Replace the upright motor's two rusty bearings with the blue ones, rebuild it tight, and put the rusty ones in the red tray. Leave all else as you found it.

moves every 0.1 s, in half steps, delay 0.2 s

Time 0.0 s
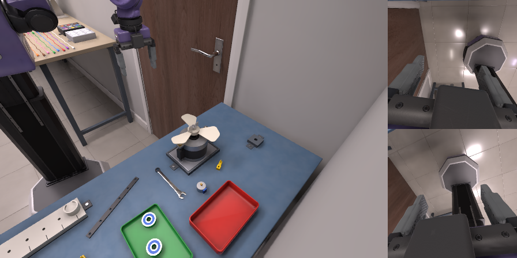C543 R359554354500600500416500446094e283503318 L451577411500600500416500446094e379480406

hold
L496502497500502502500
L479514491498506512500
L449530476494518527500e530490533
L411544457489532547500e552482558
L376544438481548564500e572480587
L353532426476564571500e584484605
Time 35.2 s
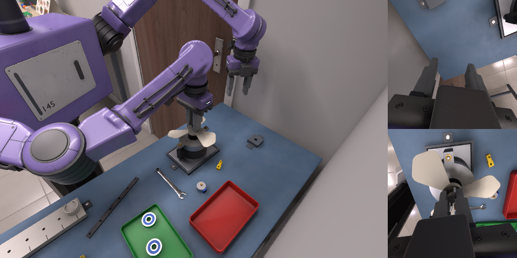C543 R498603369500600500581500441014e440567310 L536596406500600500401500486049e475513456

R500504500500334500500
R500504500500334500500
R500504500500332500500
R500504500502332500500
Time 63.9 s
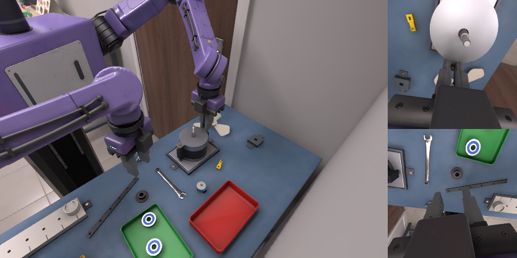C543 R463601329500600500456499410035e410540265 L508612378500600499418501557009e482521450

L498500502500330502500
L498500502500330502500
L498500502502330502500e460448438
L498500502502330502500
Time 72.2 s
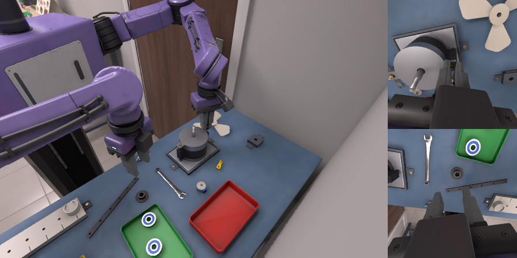C543 R463601329500600500456499410035e410540265 L508612378500600500588500547009e487540458

L500500502500332500500
L500500502500332500500e490458484
L500500502500332500500
L500500502500332500500
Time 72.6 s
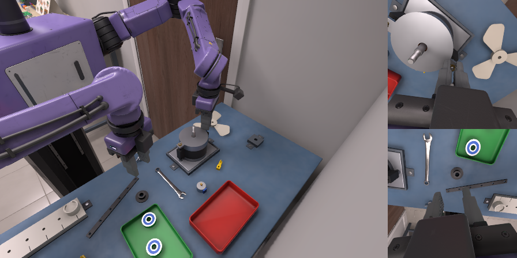C543 R463601329500600500456500410035e410541265 L508612378500600500524500597009e486534456

L500500502500332500500e485452478
L500500502500332500500
L500500502500332502500
L500500502500332502500e479448467
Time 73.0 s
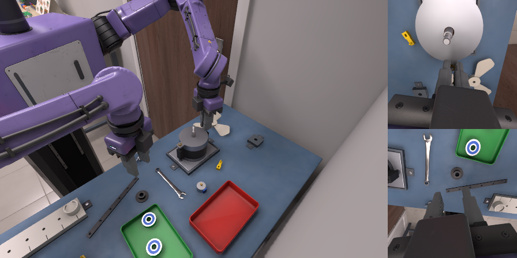C543 R463601329500600500456500410035e410540265 L508612378500600499443501582009e484527453

L500500502500330502500
L500500502500330502500e474448458
L500500502500332500500
L498500502502332500500e467446449
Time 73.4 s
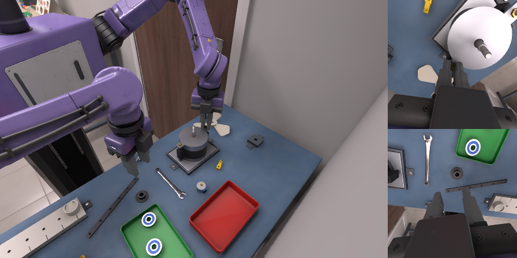C543 R463601329500600500456499410035e410541265 L508612378500600499401500511009e481519449

L498500502502332502500
L498500502500332502500
L498500502500332502500e459450433
L498500502500332500500
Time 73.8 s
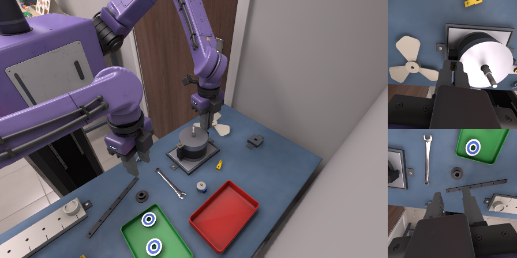C543 R463601329499600500456499410035e410541265 L508612378500600499427500432009e476511442

L498500502500332500500e456460429
L498500502500332500500
L498500502500332502500
L498500502500332502500
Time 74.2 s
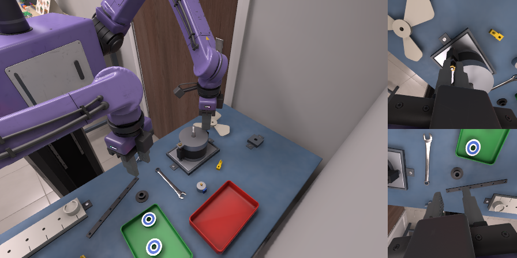C543 R463601329499600500456499410035e410540265 L508612378500600499503499400009e470504432

L498500502500332502500e454482425
L498500502502332500500
L498500502502332500500
L500498502502332500500e454496427
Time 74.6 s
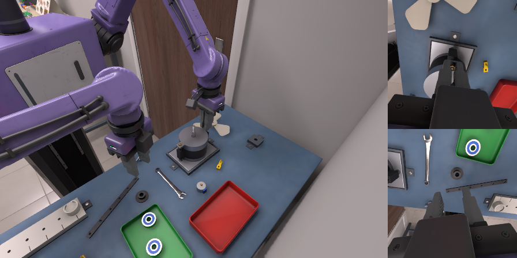C543 R463601329499600500456499410035e410541265 L508612378500600499577499436009e463500421

L500494502502332500500
L500492500500332500500
L500492500500346500500
L500494500500390500500
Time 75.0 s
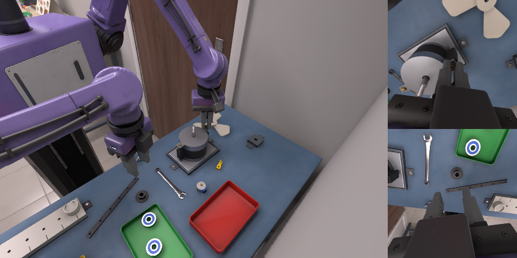C543 R463601329500600500456500410035e410541265 L508611379500600500599500517009e456499410

L500498500500436500500
hold
hold
hold
